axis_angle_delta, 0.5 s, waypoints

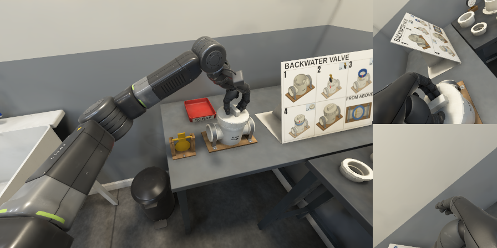R 439 -470 381, 98 0 -21, -1 -100 -1, 96, tips 15 -12 123, 21 106 124, 4 106 125, -13 107 122, -28 104 102. L 603 10 149, 0 0 -100, -66 76 0, 30, tips 15 -25 125, 23 -69 125, 6 -69 125, -10 -40 66, -21 -39 60. Base. Head 18 33. Camera 164 25 465, 69 26 -67, 30 -95 -5

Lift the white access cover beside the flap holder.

right position: 0.0 0.0 0.0; rotation: -0.70 -0.68 -0.20 0.1
left position: 0.0 0.0 0.0; gripper: 1.7; thumb: 0.0 -0.8 0.0; index: 0.0 0.6 0.0; middle: 0.0 0.8 0.0; ring: 0.0 0.0 0.0; little: 0.0 0.0 0.0
base: 0.0 0.0 0.0
